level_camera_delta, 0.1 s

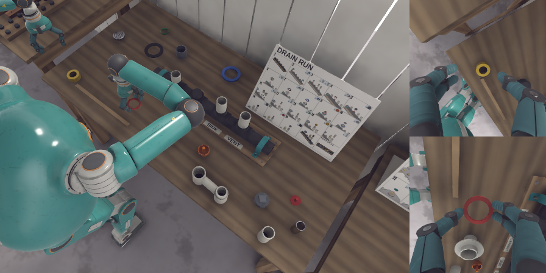R -286 1008 664, 0 100 1, 47 -1 88, 51, tips 0 -34 146, 12 33 147, -12 33 147. L -642 938 905, 1 100 0, 93 -1 37, 71, tips 0 45 145, 12 -44 146, -12 -44 147. Base. Camera 1101, 0 89 45, 100 -1 0

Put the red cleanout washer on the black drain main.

R558486505500504500497t500502500i500499500m500499500 L500500500500500500501t500500500i500500500m500500500
